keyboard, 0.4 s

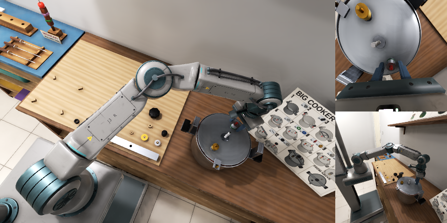R 359 667 302, 0 100 0, -42 0 91, 39. Base. Camera 1626, 10 88 46, 99 -11 0

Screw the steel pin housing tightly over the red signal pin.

> a1 q48
